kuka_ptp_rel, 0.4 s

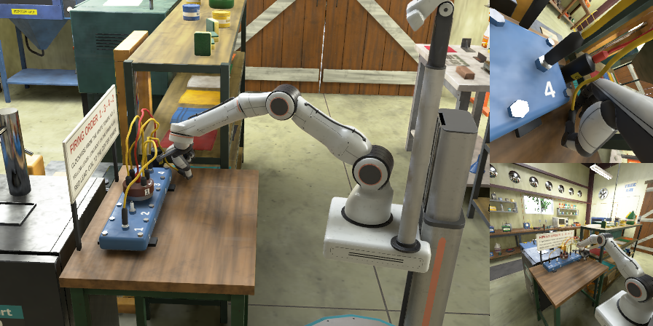R joints 8 54 66 -67 60 47, 783 -242 14, -24 -25 -94, 68 -73 2, 5, tips 24 46 155, 25 84 157, 9 62 106, -14 57 94, -30 55 85. Torso joints 529. Base. Camera 121 1640 1007, 20 -88 -43, -97 -23 2

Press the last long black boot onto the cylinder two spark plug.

PTP_REL {A1 0.00, A2 -0.07, A3 0.26, A4 -0.08, A5 -0.15, A6 0.24}
GRIP(0.0)
SET_thumb({thumb_x 2.1, thumb_y 15.4, thumb_z -9.1})
SET_index({index_x 3.0, index_y -13.8, index_z -10.1})
SET_middle({middle_x 0.9, middle_y -1.2, middle_z -5.1})
SET_ring({ring_x 0.1, ring_y 0.0, ring_z -4.0})
SET_little({little_x 1.1, little_y 0.7, little_z -4.0})
